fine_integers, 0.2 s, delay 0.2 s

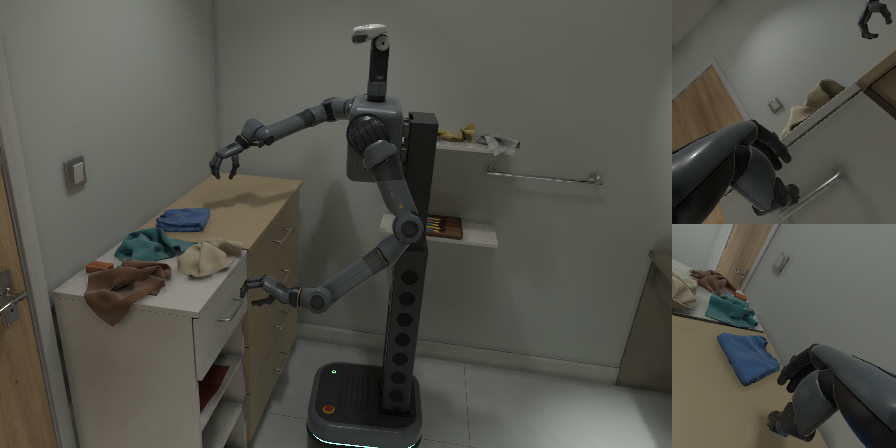R 627 -183 1095, 15 10 -98, 80 57 18, 37, tips 17 20 124, 26 73 125, 6 73 125, -15 73 121. L 387 381 894, 81 -7 -58, -58 5 -81, 30, tips 17 -24 123, 26 -70 125, 6 -70 125, -15 -70 121. Base. Camera 37 1776 1735, 7 -92 -38, -99 -9 5
62695,-18284,109495,14005,27061,2473,3661,1683,2009,12355,2593,7331,12483,560,7310,12476,-1493,7318,12096,38720,38093,89408,-15912,17290,-8897,2964,1695,-2368,12316,2560,-6973,12459,560,-6990,12455,-1464,-7003,12117,0,0,0

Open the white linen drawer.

62689,-18310,109491,14005,27063,2477,3653,1678,1985,12362,2592,7328,12463,560,7369,12478,-1474,7301,12090,38791,38075,88120,-15854,17209,-8987,2966,1689,-2393,12332,2578,-6915,12435,560,-6954,12408,-1492,-7008,12121,-15,1,1
